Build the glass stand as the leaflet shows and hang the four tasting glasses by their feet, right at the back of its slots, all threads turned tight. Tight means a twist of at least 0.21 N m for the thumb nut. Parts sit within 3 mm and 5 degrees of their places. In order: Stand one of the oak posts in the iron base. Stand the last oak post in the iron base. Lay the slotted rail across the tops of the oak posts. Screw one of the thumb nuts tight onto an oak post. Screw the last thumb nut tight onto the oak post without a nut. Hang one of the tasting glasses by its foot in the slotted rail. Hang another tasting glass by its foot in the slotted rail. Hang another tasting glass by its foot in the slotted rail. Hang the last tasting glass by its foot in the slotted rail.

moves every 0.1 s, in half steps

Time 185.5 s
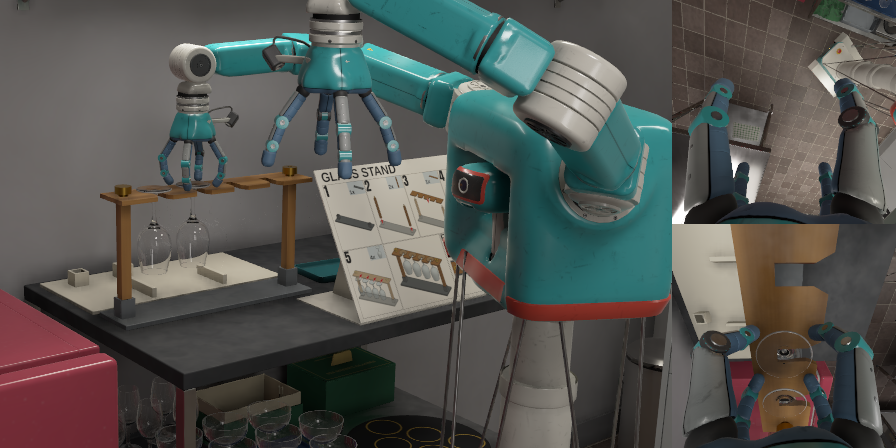C514 R435602764500600500489500401072t500457623i543500623m500543623r457500623e500546795 L498555570500600499482501598126t500573623i573500623m500427623r427500623e560535552

R504478500
R503460502
R507452508
R515456518
R529470535
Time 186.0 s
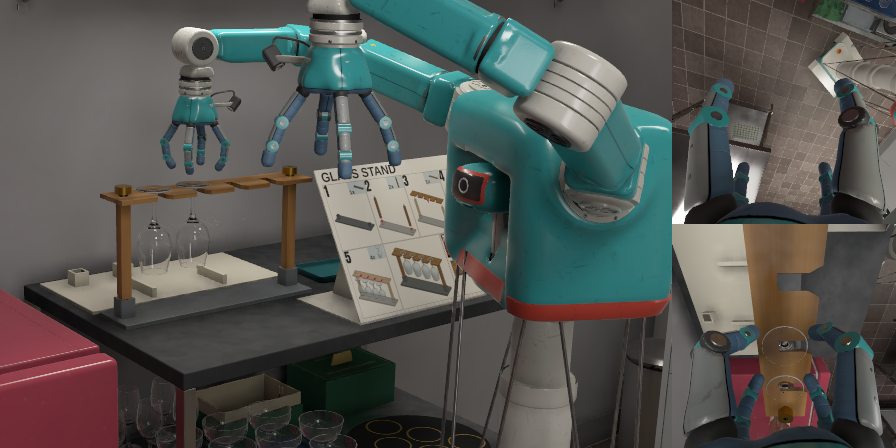C514 R436594766500600500489500401072t500457623i543500623m500543623r457500623e502543796 L498555569500600499481501598126t500573623i573500623m500427623r427500623e560535552

R543488550
R558498569
R569502585e574492569
R576504593500498500500
R578504594
